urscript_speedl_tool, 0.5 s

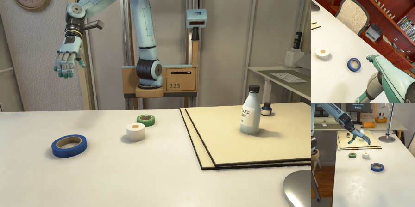R -300 171 832, 1 100 0, -2 0 -100, 96, tips 15 -34 108, 21 126 110, 4 126 112, -13 126 109, -29 120 90. Camera 401, -1 34 94, 100 3 0

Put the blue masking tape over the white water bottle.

speedl(in_tool([-0.033, 0.100, 0.103, -0.15, 0.61, 0.03]), a=5)
rq_move(0)
set_thumb([0.000, 0.007, 0.006])
set_index([0.000, -0.009, 0.007])
set_middle([0.000, -0.007, 0.006])
set_ring([0.000, -0.005, 0.004])
set_little([0.001, -0.002, 0.002])
